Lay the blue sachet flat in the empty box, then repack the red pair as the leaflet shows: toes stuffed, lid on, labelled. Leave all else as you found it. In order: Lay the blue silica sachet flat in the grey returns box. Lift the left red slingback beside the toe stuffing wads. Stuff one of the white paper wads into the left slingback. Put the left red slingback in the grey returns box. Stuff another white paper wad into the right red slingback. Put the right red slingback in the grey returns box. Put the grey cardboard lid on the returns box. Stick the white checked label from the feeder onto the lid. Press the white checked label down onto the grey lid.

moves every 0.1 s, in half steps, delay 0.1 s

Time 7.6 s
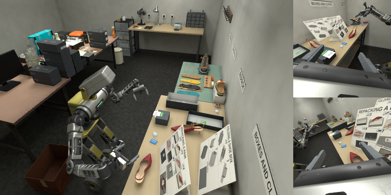C536 R472729425558523578579507439110e384751411 L486740577528516405409535479110e415777624

hold
R500496500 L500496500
R500486500e500486500 L500486500e500486500
R500472500e500472500 L500472500e498472500
R500460500e500460500 L500460500e500460500
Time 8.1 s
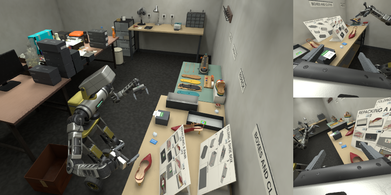C536 R472727425558523578579507439110e384750411 L486739577528516405409535479110e415776624

R500452500e502456498 L500452500e504456502
R500450500e502454498 L500448500e504456504
R500454500e500458498 L500454500e502458502
R500458500e500460500 L500460500e500460500
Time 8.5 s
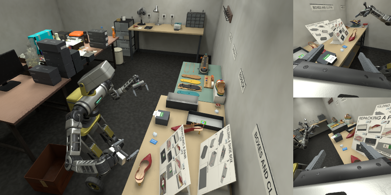C536 R472716425558523578579507439110e385740411 L486727577528516405409535479110e416767625

R500464500e500462500 L500464500e498462498
R500464500e500462500 L500464500e498462498
R500462500e500460500 L500462500e498460498
R500458500e500458500 L500458500e500458500
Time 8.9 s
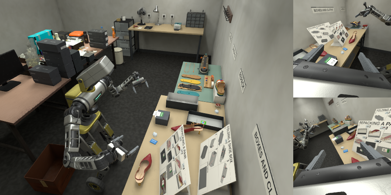C536 R472708425558523578579507439110e385732411 L486719577528516405409535479110e416758624

R500458500e500458500 L500458500e500458500
R500458500e500458500 L500458500e500458500
R500460500e500458500 L500460500e498458498
R500464500e498460502 L500464500e496460496
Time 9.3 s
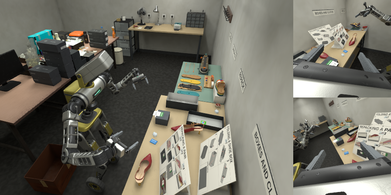C536 R472698425558523578579507439110e385723411 L486710577528516405409535479110e416749624

R500474500e498466502 L500474500e494466494
R500486500 L500486500e496482498
hold
L500500500
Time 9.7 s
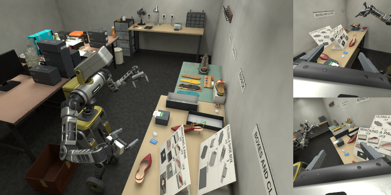C536 R472694425558523578579507439110e384716411 L486705577528516405409535479110e415742624

hold
hold
R502506498496502502500 L506502480504498506496
R506514496490504506500 L514506458510494514482
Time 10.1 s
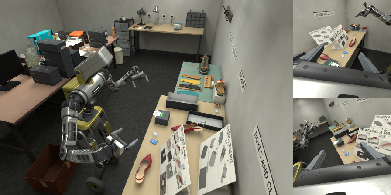C536 R472694425558524578579507439110e384716411 L486705577528517405408534479110e415742624

R508522496484506510500 L522512436520490526500
R508526496480508512500 L528516424528486536490
R510528494476510514500 L532520420530480540500
R510526492476510514500 L530524422532476542492e586434530
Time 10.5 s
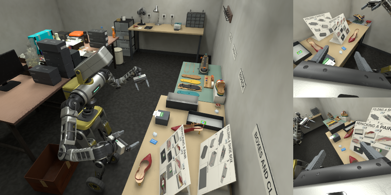C536 R474699424559538571575505434110e383714410 L491708562529538412405518476082e422736630

R508526494476510514500 L528528428532472542500e598434509
R508528494476510514500 L526530432532470538493e606444483
R508530492474512516500 L526536432532466536500e608462449
R508530490472512518500 L528540426534464536491e609478413
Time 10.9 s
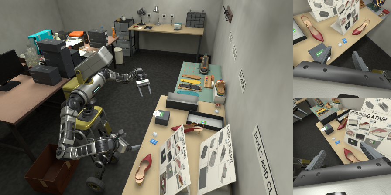C536 R476705423559556558570500428110e383710408 L497715547530566431409498458067e443723632

R508532490470512518500 L526546418534462534500e601488385
R510538488468514520500 L521554412534462530495e581496374
R510538486466516520500 L517564408530464524500
R510538484466514520500 L513572408526470518500e539494390
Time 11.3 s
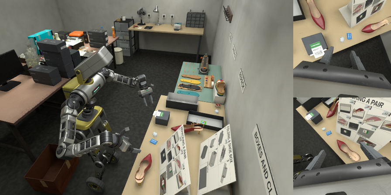C536 R478713421554576537562493422110e385706407 L502726529527587459426492433053e463720609

R510540484466514520500 L509580410520478514500e525492410
R510540486468514520500 L506584414514482510500e512502418
R508540488470512518500 L504590416510486506500
R508538486472510516500 L504594420506490504500
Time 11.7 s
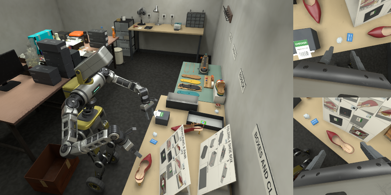C536 R480721417544589511556482419110e390704408 L504743510524594477439496421053e470719588

R508536486476510514500 L504592426506492504500
R508534488480510512500 L504586436506492504500
R504528492486506510500 L504566452504494504500
R502520496490504506500 L504546468502494502500
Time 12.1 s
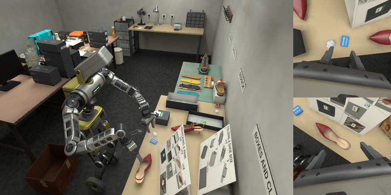C536 R482729414535593493552474419110e396705409 L505761495523596484444499417053e467722571

R502512498 L504528480502496502500
R500506500498500502500 L502516490
R500504500 L502508494
L500504498500498500500
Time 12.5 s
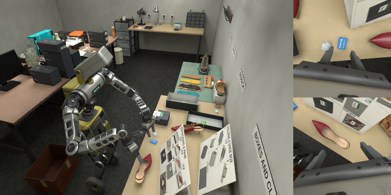C536 R482731414533594489552472419110e397705410 L506767491522597486446500416053e466722565

L500502498
hold
hold
hold
L502518498
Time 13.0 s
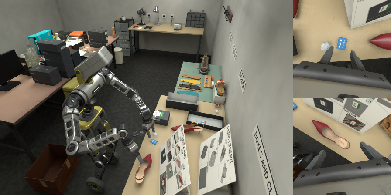C536 R482731414533594489552472419110e397705410 L506767491522597486447500415053e466722564

L506536496
L510552494500502500500
L514558492
L510552492
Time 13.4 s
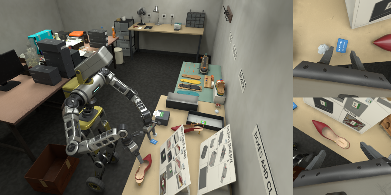C536 R482731414533594489552472419110e397705410 L508776490522597486446500416053e464723562

L508540494
L508532496498500500500
L506526496
L502514498
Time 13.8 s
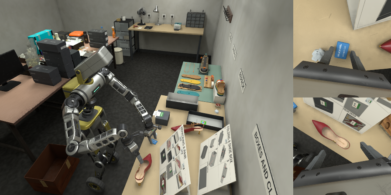C536 R482731414533594489552472419110e397705410 L509784488522597486446500416053e462723559

L500504500
hold
L500500500500500500497
hold
L500500500500500500497
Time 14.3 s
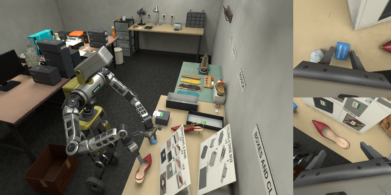C536 R482731414533594489552472419110e397705410 L510785488522597486446500416050e462724558

hold
L500500500500500500497
hold
L500500500500500500497
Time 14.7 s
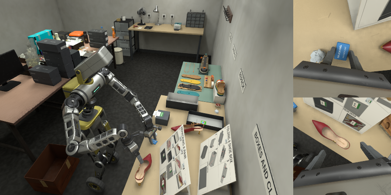C536 R482731414533594489552472419110e397705410 L510785488522597486446500416044e462724558

hold
L500500500500500500497
hold
L500500500500500500497
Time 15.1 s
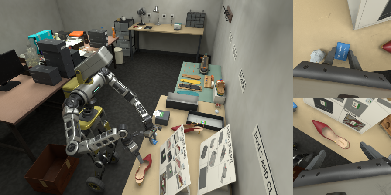C536 R482731414533594489552472419110e397705410 L510785488522597485446500416039e462724558

hold
L500500500500500500497
L500500500500500500497
L500500500500500500497
L500500500500500500497
L500500500500500500497
L500496500500500500497
L500478500500500500497
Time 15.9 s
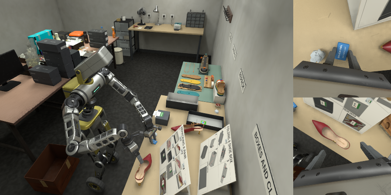C536 R482731414533594489552472419110e397705410 L509785488522597486446500416036e462724558

L502458500500500500497
L504444502500496502497
L508438510500488502500e512488506
L520440530500478504497
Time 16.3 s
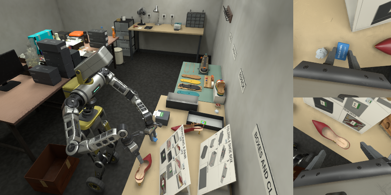C536 R482731414533594489552472419110e397705410 L510776488522597486448499415035e464722560

R500500500498500500500 L536446554502468506500
L552452580502458508500
R500498500500498500500 L559456596500454508497
R500498500500496500500 L561462606500454506500
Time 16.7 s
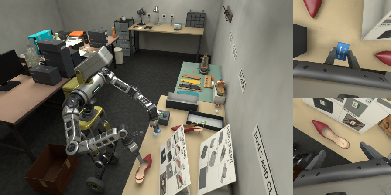C536 R482731414533594488552472420110e397705410 L519765502520598492472498404035e468718565

R500496500498496500500 L559468612502454506500
R500498500498496500500 L555474616502454506500
R500498500498496502500 L551476618502454504500
R500498500498496502500 L545480620502456502500
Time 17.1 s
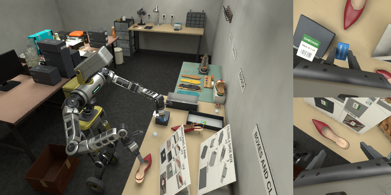C536 R482731414533594489555471422110e397705410 L531758526517598499507498400035e472715577

R500498502498494500500 L541482622504456502500
R500500500498494500500 L537484624504454502500
R500500500498494500500 L533484624504454500500
R500500500 L527486628504456500500
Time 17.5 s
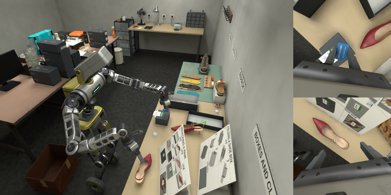C536 R482731414533594488558470424110e397705410 L540754553515599507540500408035e473712589

R500502500498496502500 L523488628504456498500
R500504500498494502500 L517490628504456498500
R500504500498494500500 L513490628504456498500
R500504498498496500500 L511490622504458496500
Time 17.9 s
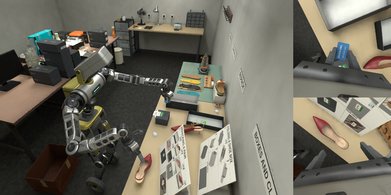C536 R482731414532594488561470427110e397705410 L544751581512598514568502427035e473709601

R500504498500496500500 L511490610504462496500
L511494588504470498500
R500502500500498500500 L510494564504480498500
L506496534502490498500
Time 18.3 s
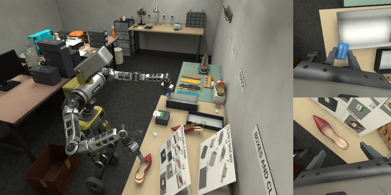C536 R482732414533594489563469429110e397705410 L547749602510598519584502447035e471705608

hold
L500500500
L500500498502500500500
hold
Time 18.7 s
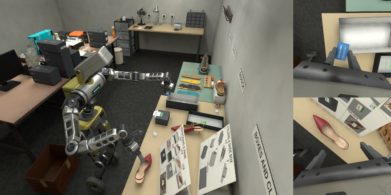C536 R482732414533594489563469429110e397705410 L547749605510597520586501449035e471704609

hold
L500500500 B501500500
B509500501
B523500502
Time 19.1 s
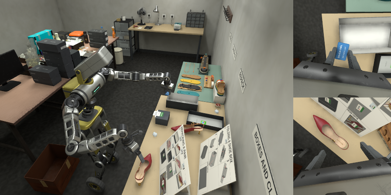C536 R482732414533594489563469429110e397705410 L547749605510597521586502449035e472704609

B539500503
B550500503
B553500503
B549500503
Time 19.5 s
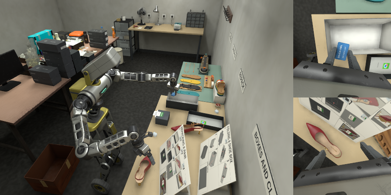C536 R500732410533594489564469430110e412705406 L563749601510597521586502450035e485704606

R498498500 B539500503
B525500502
hold
hold
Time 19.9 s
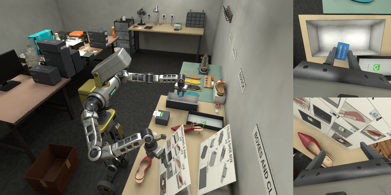C536 R516732406533594489565470430110e430705401 L578749598510597521587502450035e501704601

hold
hold
hold
hold
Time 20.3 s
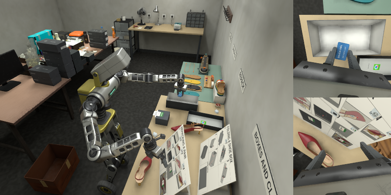C536 R514732406533594489565469430110e429705401 L577749598510597521587502450035e501704601

hold
R492512500498494500500 L490506514500496500500
R482526498496488502500 L480514528502490498500
R474534500494482502500 L468518542502484496500
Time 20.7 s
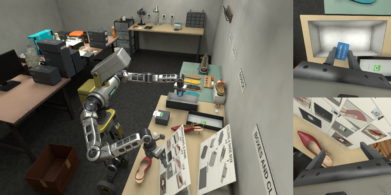C536 R513734406533594489567469432110e428705400 L575750600510597521588502452035e500705602

R474534500494482502500 L462522548502482496500
R480530500494486502500 L466522540502484498500
R488520500496490502500 L476518526502490500500
R492514500 L488512514
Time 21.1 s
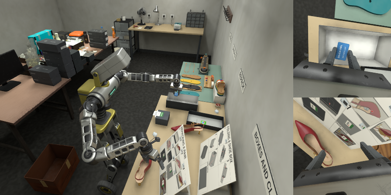C536 R509740406533594489574467442110e422706399 L568754609509597524593500463035e494709611

R496508500 L494506508500498500500
R498506500
L500502502
hold
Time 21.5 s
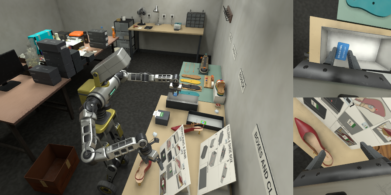C536 R508742406533594489575467443110e421706399 L567756611509597524593500464035e492709613

hold
hold
L498518500
L498542500
L498564502
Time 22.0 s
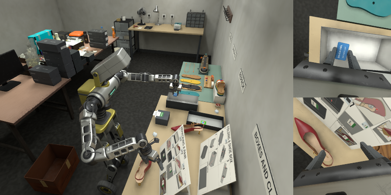C536 R508742406533594489575467443110e421706399 L567757611509597524593500464035e492710613

L500576500500500498500
L500580500
L500574500
L500558500
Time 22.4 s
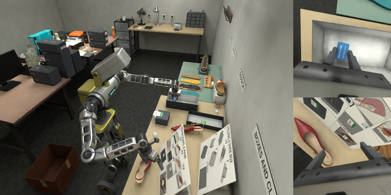C536 R508742406533594489575467443110e421706399 L567773611509597524593500464035e491715611

L500542500
L500532500
L500526500500500500512
L500514500
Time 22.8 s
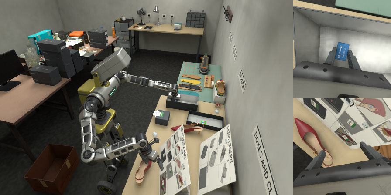C536 R508742406533594489575467443110e421706399 L567783611510597524593500464035e491718607

hold
hold
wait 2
L500486500
L500468500
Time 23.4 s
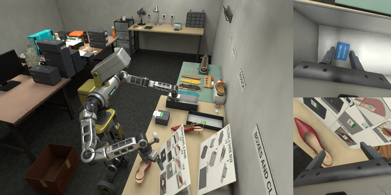C536 R508742406533594489575467443110e421706399 L567785611510597524593500464047e491718607

L500450500
L500436500
L500422500
L500414500
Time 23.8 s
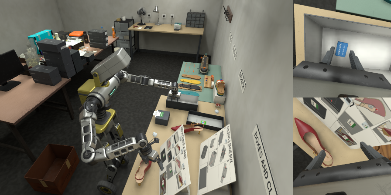C536 R508742406533594489575467443110e421706399 L567775611510597524593500464047e491715610

L500426500
R498502500500498500491 L498444496498500498500
R490512502504496502500 L492462480494502494500e488502514
R478522502508490506481 L484472460490504490500
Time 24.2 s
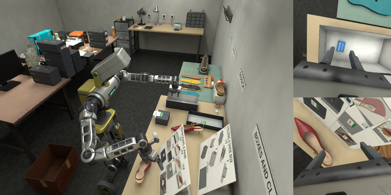C536 R508742406533594489576467443101e420706399 L567759610510597524593499464047e491710614

R460528502518480512500 L472478436486504486500
R442532502528470516492 L462478418484506482500
R430530508536464518500 L458480414484506482500
R428528514538462516500 L458480418484506484500
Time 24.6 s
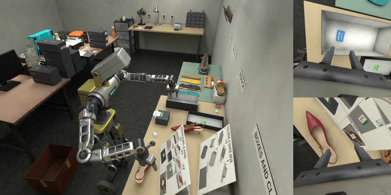C536 R500748407525597506585481451074e414705397 L561753598521597514591485462047e485713620

R444524514530470512500 L468486436486504488500
R462520512520480508500 L478492456490504492500
R478514508510490506500 L488498474494502494500
R490508504504496502500 L494498486
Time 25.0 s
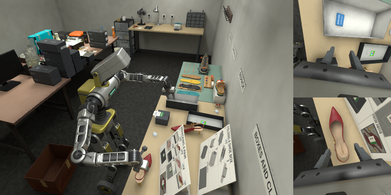C536 R487753410513594532595498469074e408704396 L554750584531595504588473460047e480715623

R496504502502498500500
R498502502 L500500498
R500502500
hold
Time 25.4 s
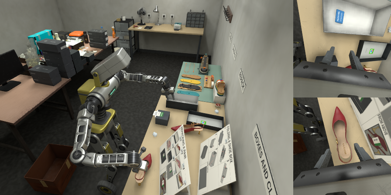C536 R486754410511593534596499471074e408704396 L553750582532595503587471461047e479715623

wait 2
R502516506
R502532512500498502500
R504548518
R506556522
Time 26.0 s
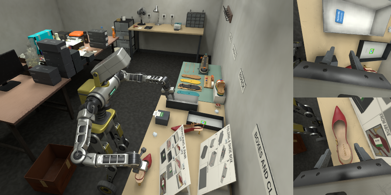C536 R486758411510593534596500472074e408706397 L553750582532595503587471461047e479715623

R506562522
R504558520
R504548518
R504536514
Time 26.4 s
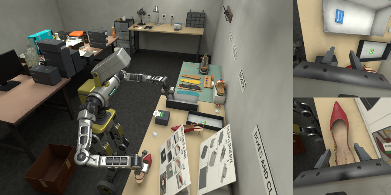C536 R487770416510593534596500472074e410711399 L553750582532595503587471461047e479715623

R502528510
R502522508
R502514506
hold
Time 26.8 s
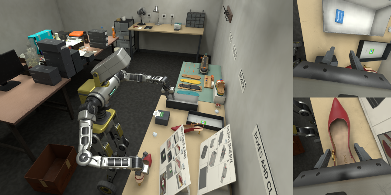C536 R488777419510593534596500472074e411714400 L553750582532595503587471461047e479715623

hold
R500500500500500500460
R500500500500500500460
R500500500500500500460
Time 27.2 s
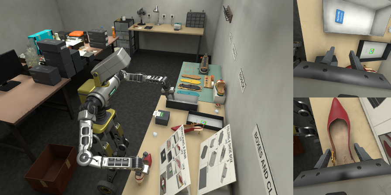C536 R488778419510593534596500472073e411715401 L553750582532595503587471461047e479715623

R500500500500500500490
R500500498500500500490
R500500500500500500490
R500500500500500500490
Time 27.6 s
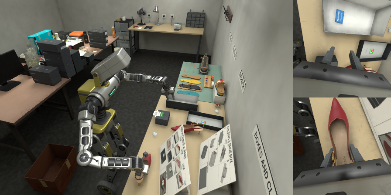C536 R488778419510593534596500472049e411715401 L553750582532595503587471461047e479715623

R500500500500500502490
hold
R500500500500500500500
hold
